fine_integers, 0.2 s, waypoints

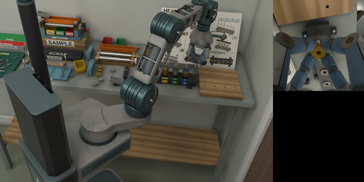R 641 -2 149, 1 0 -100, -98 20 -1, 21, tips 0 -20 156, 20 0 157, 0 21 157, -21 0 157. Base. Camera -379 -703 963, 51 56 -65, 76 -65 3
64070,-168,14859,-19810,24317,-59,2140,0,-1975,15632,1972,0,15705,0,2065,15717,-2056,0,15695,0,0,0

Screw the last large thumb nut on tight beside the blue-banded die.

64104,-118,13309,-19919,24205,-73,661,0,-920,15147,75,100,14705,0,66,14692,-156,100,14696,1,0,-2
